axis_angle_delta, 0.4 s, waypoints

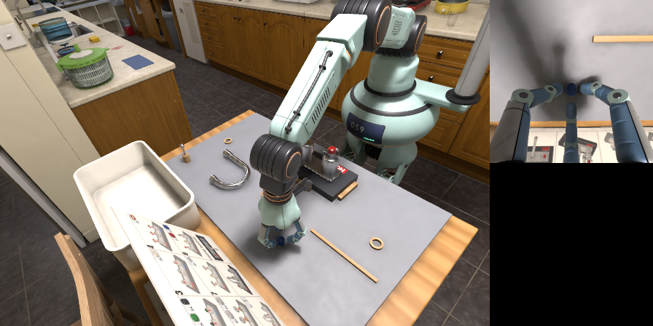R 650 132 901, 0 0 -100, 50 86 1, 32, tips 0 -24 146, 21 12 147, -21 12 146. Base. Camera 896 406 1472, -41 -63 -66, -77 62 -12

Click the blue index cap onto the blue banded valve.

position: 0.0 0.0 -0.8; gripper: 3.2; thumb: 0.0 0.0 0.0; index: 0.0 0.0 0.0; middle: 0.0 0.0 0.0
base: 0.0 0.0 0.0
